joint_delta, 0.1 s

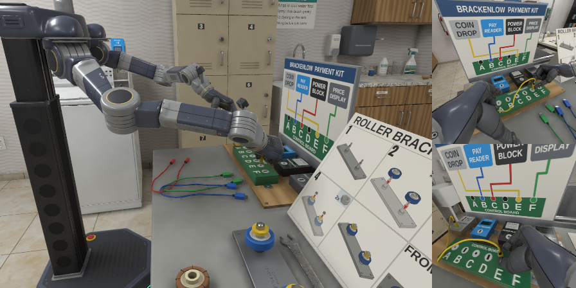R joints 51 70 -74 33 118 -61 -23, 646 -371 78, 0 66 -75, 100 0 0, 0, tips 14 36 125, 16 58 127, 7 45 65, -10 42 58, -21 41 52. L joints 0 71 -77 71 44 -52 82, 564 -192 140, -5 -57 -82, -100 9 0, 72, tips 15 12 123, 15 -106 124, 6 -44 75, -10 -40 66, -21 -39 60. Torso joints 569. Base. Camera 339 -1152 426, 18 92 -35, 98 -20 0

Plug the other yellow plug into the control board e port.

R499499499498499500499499t501514495i502487496m500500499r500500499l500500499 L499500500499501500499499t500500500i500500500m500501501r500500500l500500500 B500500500
